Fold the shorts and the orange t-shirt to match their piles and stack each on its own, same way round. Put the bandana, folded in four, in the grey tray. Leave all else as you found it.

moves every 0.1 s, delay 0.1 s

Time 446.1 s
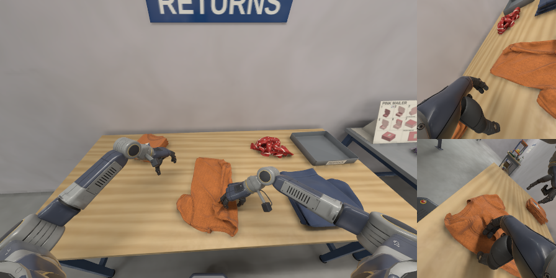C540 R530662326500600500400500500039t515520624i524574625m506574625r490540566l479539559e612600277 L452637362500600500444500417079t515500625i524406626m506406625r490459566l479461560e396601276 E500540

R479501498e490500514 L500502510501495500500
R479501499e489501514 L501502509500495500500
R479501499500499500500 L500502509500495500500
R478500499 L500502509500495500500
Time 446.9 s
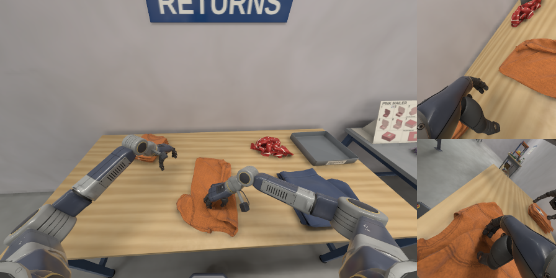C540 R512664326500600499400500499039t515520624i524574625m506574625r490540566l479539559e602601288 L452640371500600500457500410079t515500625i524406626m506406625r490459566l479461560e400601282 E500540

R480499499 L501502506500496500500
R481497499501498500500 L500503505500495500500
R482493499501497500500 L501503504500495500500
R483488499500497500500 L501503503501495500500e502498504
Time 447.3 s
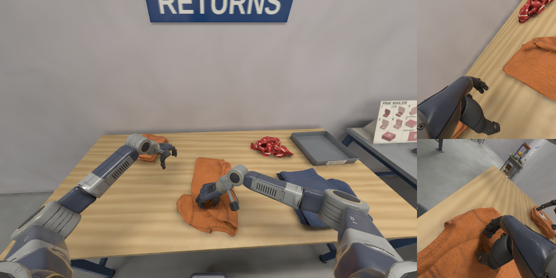C540 R503663326500600499400500496039t515520624i524574625m506574625r490540566l479539559e596601294 L451641375500600500463500407079t515500625i524406626m506406625r490459566l479461560e402600284 E500540

R483485498500498501500 L501502502501495500500
R483486498500497501500 L500502502500495500500
R482487498500497500500 L501503501500495500500
R482490498500498500500 L500503502500496501500
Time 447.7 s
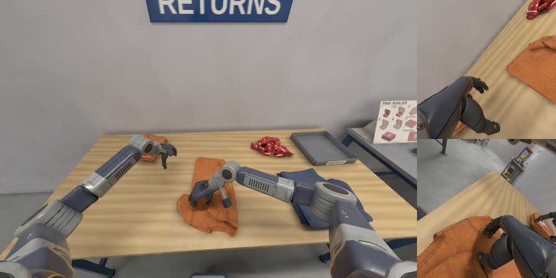C540 R495658326500600499400500491039t515520624i524574625m506574625r490540566l479539559e591599299 L452643376500600500471500404079t515500625i524406626m506406625r490459566l479461560e402600285 E500540

R481493498501498500500e484495511 L500503502500497500500
R481496498501498500500e483495511 L500502502500497500500
R480496498500498500500e482496510 L501502501500497500500
R480496498500498500500e481498509 L501502501500497500500
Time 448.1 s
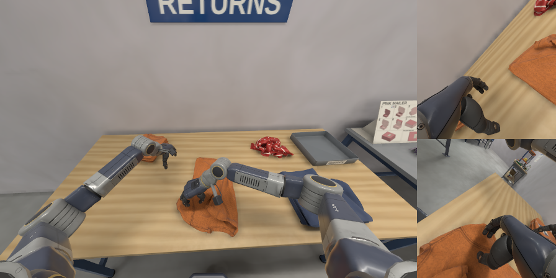C540 R487655325500600500401500488039t515520624i524574625m506574625r490540566l479539559e584597304 L451644378500600500476500403079t515500625i524406626m506406625r490459566l479461560e404601286 E500540

R480496498500498501500e481498508 L501502501
R479497498500498501500 L501501502501498501500
R479498499500498500500 L500501502501497501500
R483499499500498500500 L501501500500497500500
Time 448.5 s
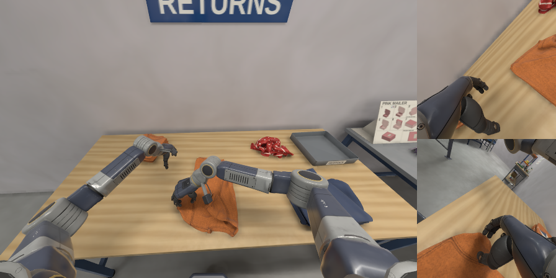C540 R477653325500600499401500485039t515520624i524574625m506574625r490540566l479539559e576595307 L452645379500600500480500402079t515500625i524406626m506406625r490459566l479461560e405601286 E500540

R489499498 L501501500
R495499498
R499499499
hold
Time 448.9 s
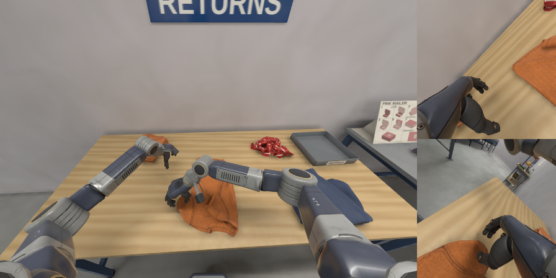C540 R472653325500600499401500483039t515520624i524574625m506574625r490540566l479539559e570595309 L452646379500600500482500402079t515500625i524406626m506406625r490459566l479461560e405602287 E500540

hold
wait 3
R502500499
hold
hold
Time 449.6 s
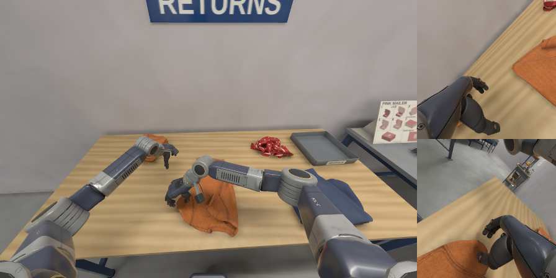C540 R472653325500600499401500483039t515520624i524574625m506574625r490540566l479539559e570595309 L452646379500600500482500402079t515500625i524406626m506406625r490459566l479461560e405602287 E500540

hold
R500503499501499500500
R500508499
R500513498500498500500
R500516498500498500500
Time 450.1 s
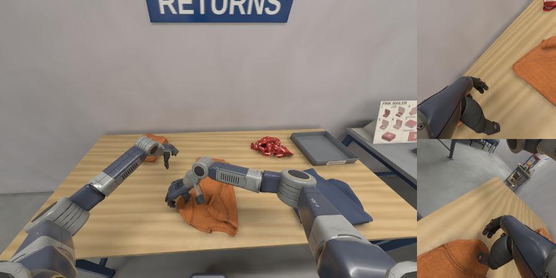C540 R472656325500600500402500482039t515520624i524574625m506574625r490540566l479539559e570596308 L452646379500600500482500402079t515500625i524406626m506406625r490459566l479461560e405602287 E500540

R500518498500498500500
R501517498500498500500e495506498
R500514498500498500500e496503499
R500510499
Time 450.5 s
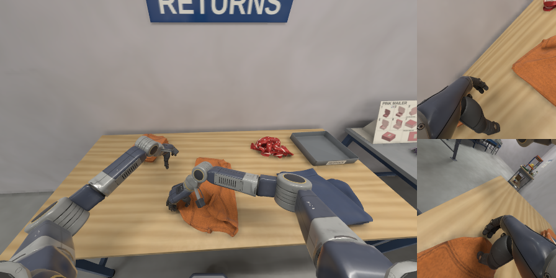C540 R471663324500600499402500479039t515520624i524574625m506574625r490540566l479539559e568600307 L452646379500600500482500402079t515500625i524406626m506406625r490459566l479461560e405601287 E500540

R501505499500499500500
hold
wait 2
R501500498
hold
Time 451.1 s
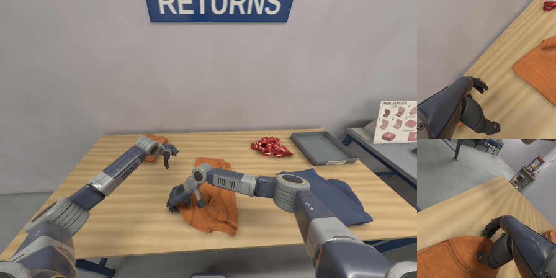C540 R471666324500600499403500477039t515520624i524574625m506574625r490540566l479539559e567600307 L452646379500600500482500402079t515500625i524406626m506406625r490459566l479461560e405601287 E500540

R500501499
hold
R501500499
R501500499
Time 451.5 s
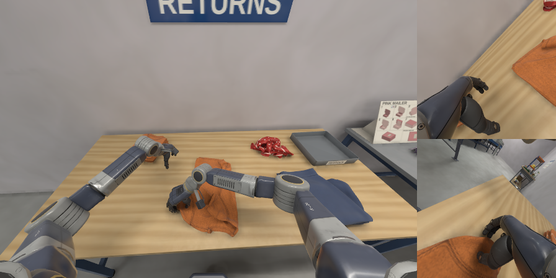C540 R471666324500600499403500477039t515520624i524574625m506574625r490540566l479539559e567601307 L452646379500600500482500402079t515500625i524406626m506406625r490459566l479461560e405601287 E500540

R501501499
R501501499
R501501499
hold
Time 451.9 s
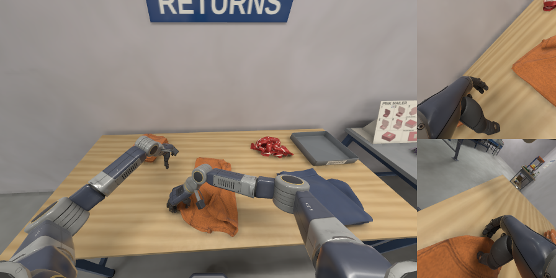C540 R471667324500600499403500477039t515520624i524574625m506574625r490540566l479539559e567601306 L452646379500600500482500402079t515500625i524406626m506406625r490459566l479461560e405601287 E500540

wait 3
R501500499
hold
R501501499
hold
hold
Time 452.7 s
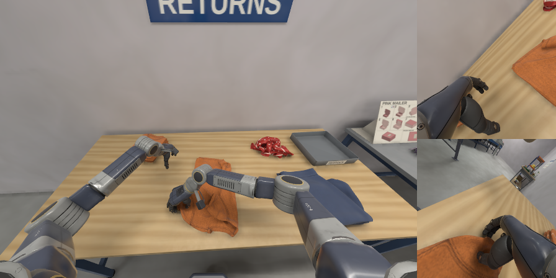C540 R471667324500600499403500478039t515520624i524574625m506574625r490540566l479539559e567601306 L452646379500600500482500402079t515500625i524406626m506406625r490459566l479461560e405601287 E500540

R501500499
R501501499
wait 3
Rt500505500i500496500m500495500
hold
Rt500505500i500496500m500495500
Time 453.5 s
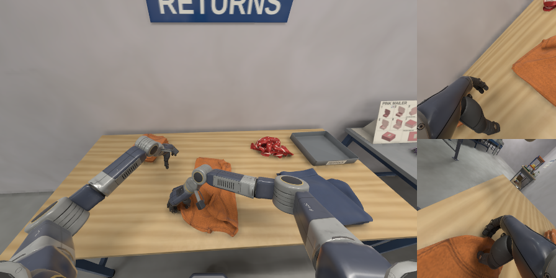C540 R471667324501600499403500478035t515521624i524572625m506571625r490540566l479539559e567601306 L452646379500600500482500402079t515500625i524406626m506406625r490459566l479461560e405601287 E500540

Rt500504500i500496500m500495500
Rt500504500i500496500m500495500
Rt500504500i500496500m500495500
R500501499t500504500i500496500m500495500
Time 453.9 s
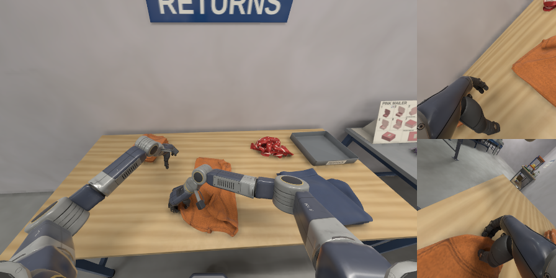C540 R471667324501600500403501478026t515525624i524567625m506565625r490540566l479539559e567601306 L452646379500600500482500402079t515500625i524406626m506406625r490459566l479461560e405601287 E500540

Rt500505500i500496500m500495500
Rt500505500i500496500m500495500
Rt500505500i500496500m500495500
Rt500506500i500496500m500495500
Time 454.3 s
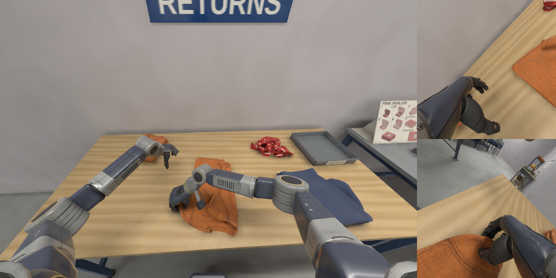C540 R471667325501600500403501478017t515529625i524562625m506559625r490540566l479539559e566601306 L452646379500600500482500402079t515500625i524406626m506406625r490459566l479461560e405602287 E500540

R501501498500500501500t500506500i500496500m500495500
Rt500507499i500496500m500494499
Rt500507499i500496500m500494499
Rt500507499i500495500m500495500
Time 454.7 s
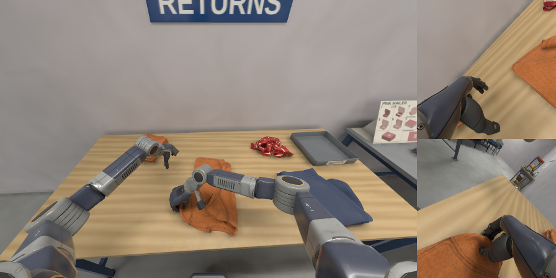C540 R471667324500600500403500478007t515533625i524557625m507553625r490540566l479539559e567601306 L452646379500600500482500402079t515500625i524406626m506406625r490459566l479461560e405601287 E500540

Rt500503500i500495500m500495500
R500502499t500502500i500494500
Rt500502499i500494499
R501502499t500506499i499496499
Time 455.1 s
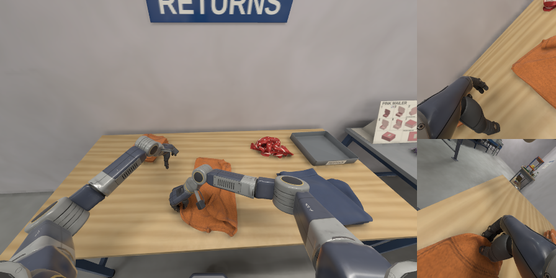C540 R471667324500600500403500478003t515533626i524552626m507550626r490540566l479539559e567601306 L452646379500600500482500402079t515500625i524406626m506406625r490459566l479461560e405601287 E500540

Rt502521494i497492497m498491495r500501498l500500499
Rt504535485i495486493m497484490r500500497l500500497
Rt506545475i494480489m497479486r500500497l501500497
R501501498i495479489r500500497
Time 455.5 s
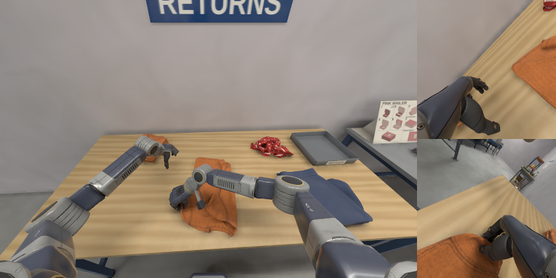C540 R471667325500600500403500478000t515535625i521551626m506549626r490540564l479539558e567601306 L452646379500600500482500402079t515500625i524406626m506406625r490459566l479461560e405601287 E500540

Rr500500497l501501498
R501502499r500500497l500500498
Rr500500497l500500498
Rr500500497l500500498
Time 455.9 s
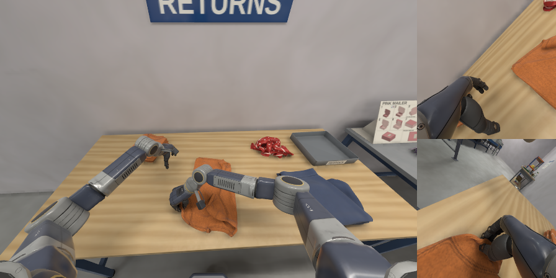C540 R471667324500600499403500478000t517537625i524550625m506548625r490540560l479540555e567602306 L452646379500600500482500402079t515500625i524406626m506406625r490459566l479461560e405601287 E500540

R501502498l500501498
Rr500501498l500501498
Rl500501498
R501503499
Rr499501499l500501499
R501502498
Rr500501499
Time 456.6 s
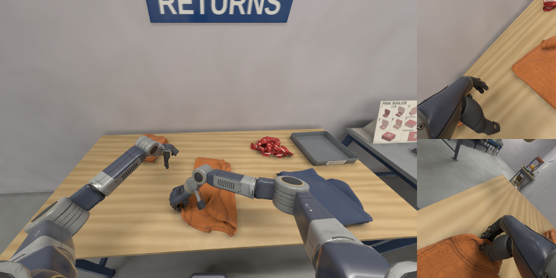C540 R471667325500600500403500478000t517537625i524550625m506548625r490541557l478542551e567602306 L452646379500600500482500402079t515500625i524406626m506406625r490459566l479461560e405601287 E500540

Rr500502499
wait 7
R502496499500500501500
R503490499500500502500
R505483499500501503500
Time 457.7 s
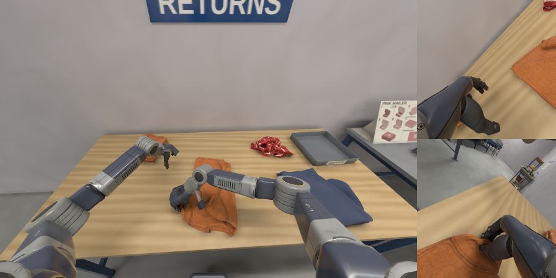C540 R472666324499600500403499478000t517537625i524550625m506547625r490543556l478542551e567602306 L452646379500600500482500402079t515500625i524406626m506406625r490459566l479461560e405601287 E500540

R507478498499501504500
R509478499499501505500
R510480499499501505500
R511482499499501505500e516499496 L501499499500500499500
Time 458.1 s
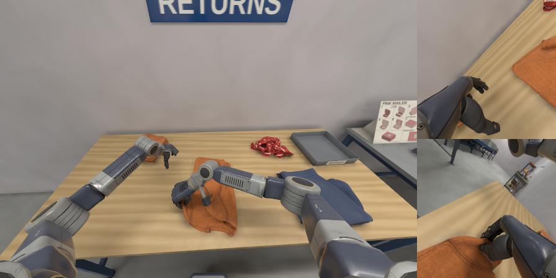C540 R474658324493600499402493479000t517537625i524550625m506547625r490543556l478542551e573601305 L452646379500600500482500402079t515500625i524406626m506406625r490459566l479461560e405601287 E500540

R513484499499501506500e518500494 L501500499500499498500
R516485499499502507500 L501502499499499496500
R519486498499502507500 L502503499499499495500
R521487498498502507500 L503504499500498495500
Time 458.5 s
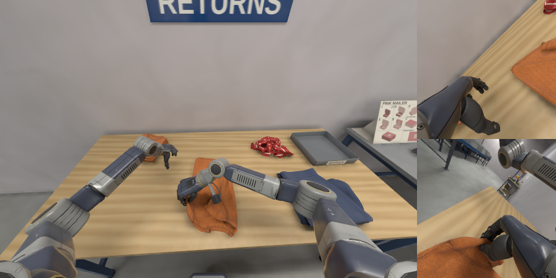C540 R480651324483599498403483482000t517537625i524550625m506547625r490543556l478542551e582602301 L452646379504600499483500401079t515500625i524406626m506406625r490459566l479461560e405602286 E500540

R523488499498503507500 L503504499500498495500
R523491499499503507500 L503505499499499495500
R523494499499502507500 L504505499499499496500
R523498499499502507500e516510478 L505505499499499495500
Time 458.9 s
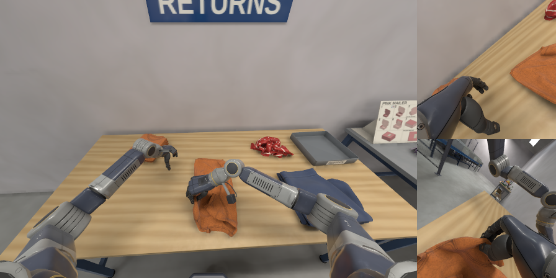C540 R489646324472596497405472486000t517537624i524550625m506547625r490543556l478542551e591606293 L453649379512599498485500401079t515500625i524406626m506406625r490459566l479461560e406604285 E500540

R523501498498502507500e514510477 L504505499500498495500
R523504498499503507500e511512475 L504505499500498495500
R523506499499503507500 L505505499499498494500
R522507499499503507500 L505505499499498494500
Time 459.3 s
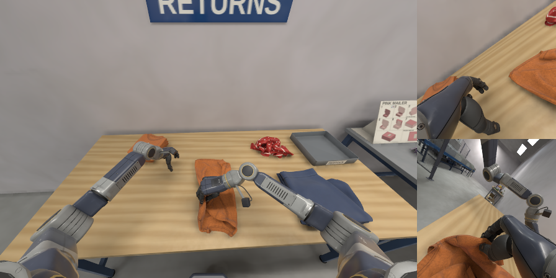C540 R499647324462592497408462490000t517537624i525550625m506547625r490543556l478542551e598611281 L455651379519598498488500401079t515500625i524406626m506406625r490459566l479461560e407607284 E500540

R522508499499503507500 L505505499500498495500
R522509498499502506500 L505504498500498495500
R521509499499501506500 L505503499500498495500
R519511499500501506500 L504503499500497495500
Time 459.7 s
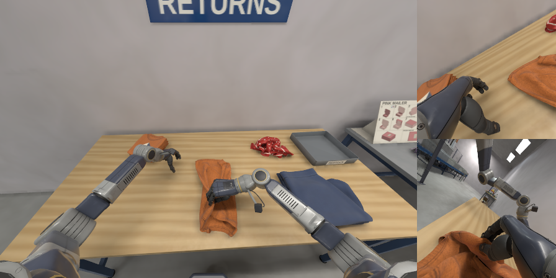C540 R508650324452588497412452494000t517537624i525550625m506547625r490543556l478542551e600618269 L458653379528596498491500400079t515500625i524406626m506406625r490459566l479461560e408609283 E500540

R519512499500502505500e500506486 L505504499500497495500
R518514499499502505500 L505504499500498496500
R518515499499501505500 L505503499500498496500
R514512499500501505500 L504502498499498496500
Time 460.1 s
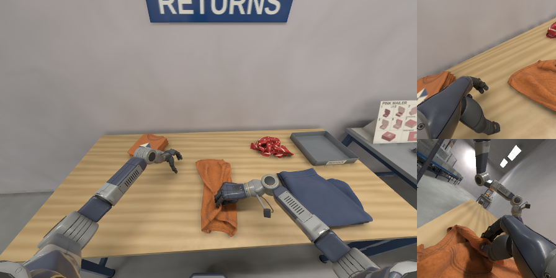C540 R515656324445583498417445497000t517537624i525550625m506547625r490543556l478542551e599621262 L460655379534594499495500400079t515500625i524406626m506406625r490459566l479461560e410611282 E500540

R510509499500501503500 L503501498
R504505499500500501500 L501500499500500499500
R501501499t504541477
hold
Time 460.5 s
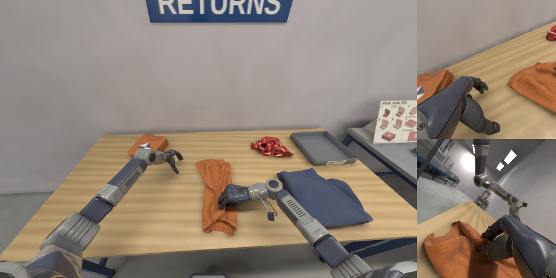C540 R519659324441581498419441497000t517537624i525550625m506547625r490543556l478542551e598623259 L461656379537593498496500400079t515500625i524406626m506406625r490459566l479461560e410612281 E500540

hold
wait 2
R498500499
R495500499
R492500498
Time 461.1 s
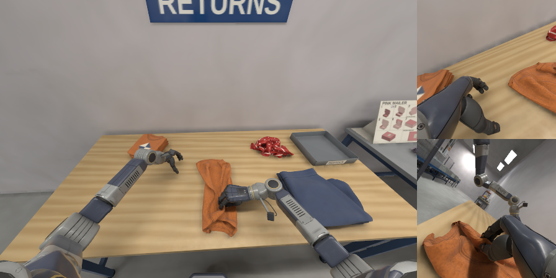C540 R518659324442581498419442497000t517538624i525550625m506547625r490543556l478542551e598623259 L461656379537593498496500400079t515500625i524406626m506406625r490459566l479461560e410612281 E500540

R490500498
R489500498
R489501498e498500504
R490503497e498500504
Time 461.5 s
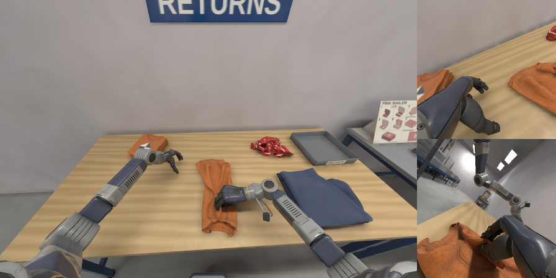C540 R514660324442581498419442497000t517538624i525550625m506547625r490543556l478542551e596624260 L461656379537593498496500400079t515500625i524406626m506406625r490459566l479461560e410612281 E500540

R491505498
R492505498
R494503499
hold
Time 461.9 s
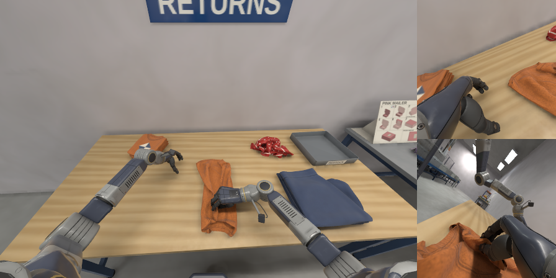C540 R510662323442581498419442497000t517538624i525550625m506547625r490543556l478542551e595624261 L461656379537593498496500400079t515500625i524406626m506406625r490459566l479461560e410612281 E500540

hold
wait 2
Rt503535482i495484492m498486490r500499501l500500501
Rt500515493i498498497m500501496r500499502
Rt499495499i501514501m500515500r500497506l501497505
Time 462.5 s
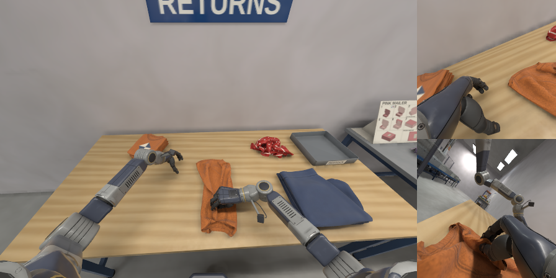C540 R510662323442581498419442497000t517538624i522552626m506548625r490542557l478542551e595625261 L461656379537593498496500400079t515500625i524406626m506406625r490459566l479461560e410612281 E500540

R500500499t498489501i502513500m500517501r500498506l501498505
Rt498486502i501512500m500516502
Rt499492501i500505499m500507501r500500502l500500502
Rt500498500i500501500m500501500r500500502l500500502
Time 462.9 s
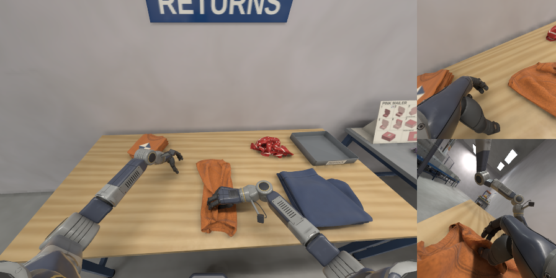C540 R510662323442581498419442497024t515528625i524566626m506566625r490540563l479540556e595625261 L461656379537593498496500400079t515500625i524406626m506406625r490459566l479461560e410612281 E500540

Rr500500502
Ri500499500r500500502l500500502
Rr500500502
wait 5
R504494499500500499500t500495500i500506500m500506500 L499492497501502503500t500495500i500505500m500506500
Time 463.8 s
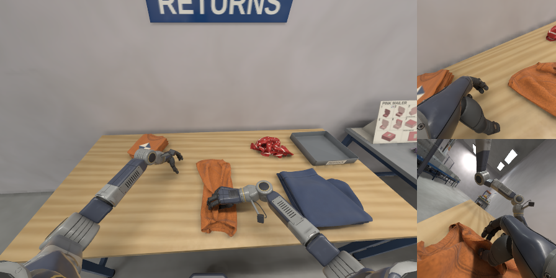C540 R510662323442581498419442497024t515527625i524566625m506566625r490540566l478539559e595625261 L461656379537593498496500400079t515500625i524406626m506406625r490459566l479461560e410612281 E500540

R509488499500500498500t500492500i500508500m500508500 L496484494501504506500t500489500i500511500m500512500e491490503
R513481498500500496500 L493475490501507509500t500489500i500511500m500512500
R514475499500500495500 L490469486501510511500t500490500i500511500m500512500
R510471501500501493500e518484507 L486468484501511511500t500490500i500506500m500505500
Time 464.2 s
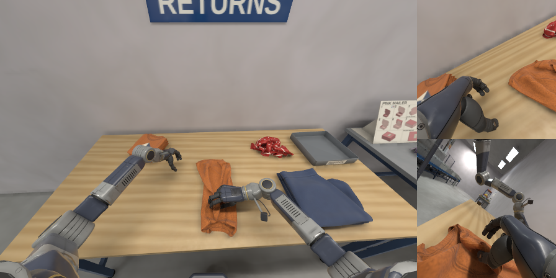C540 R513657323444583498417444497038t515521625i524573625m506573625r490540566l478540559e598623260 L459650377529596498490501401059t515491625i524416626m506417626r490459566l479461560e407609282 E500540

R505469503500502491500e519480514 L483470483501511509500i500505500m500505500
R502467508500502490500e517476522 L480471482502512507500t500498500i500504500m500503500
R500464514500503490500e514473529 L477471480502512506500i500502500m500501500
R499465519500503490500e510470533 L476472479501512506500t501491498i499506499m500505498r500500499l500500499
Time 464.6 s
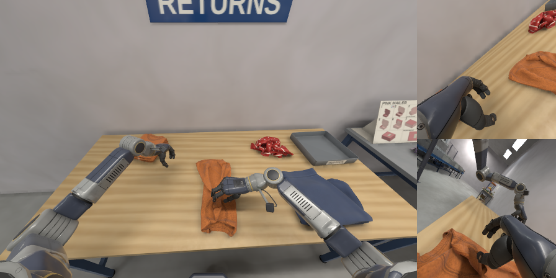C540 R516644325455589499411455499039t515520624i524574625m506574625r490540566l478540559e605614266 L451637370515599497473501404043t515482625i524424626m506425626r490459566l479461560e399603279 E500540

R499467521500503490500e506468535 L477474479501511505500t500498500i500501500m500501500r500500501l501500500
R498470522500503490500e502467536 L480475479501510504500t500493499i500504499m500504499r500500499l500500499
R496473523500504490500e498468535 L482476479501509504500t500503501i500498501m500498501r500500501l500499500
R492475525500505491500e492468535 L484477479501508503500i500498500
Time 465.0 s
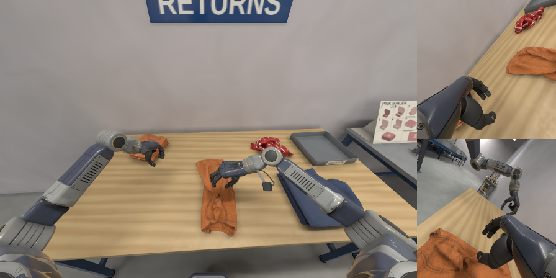C540 R517630335470595501405470504039t515520624i524574625m506574625r490540566l478540559e609600281 L441625361507600497458500409035t515478624i524428625m506427625r490460566l479461559e392598273 E500540

R488476528500505492500e486468536 L485478478501507502500l500500501
R483478531500504491500 L487479478501507502500
R481480532500504491500 L488480479501507502500
R483484527500503493500 L491484482501506502500
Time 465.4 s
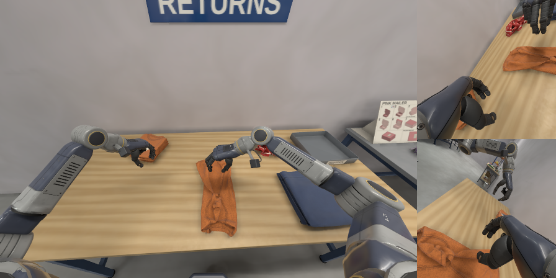C540 R512620347484599501402484510039t515520624i524574625m506574625r490540566l478540559e603586297 L434616352502600499448500415039t515480625i523426625m506426625r490460566l478461560e388594267 E500540

R488489519500502496500 L495489487500504502500
R495495509500502498500 L499493492500502501500
R500498502
R502499499501500500500
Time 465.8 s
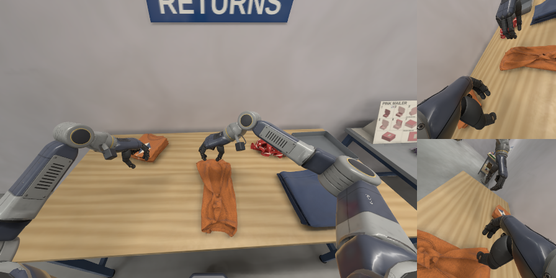C540 R507615356492600501401492514039t515520624i524574625m506574625r490540566l478540559e595579305 L432611347500600500442500418040t515480625i523426625m506426625r490460566l478461560e386593263 E500540

hold
hold
hold
R501502499 L500501499
R501507499e499504501 L500506499e499504501
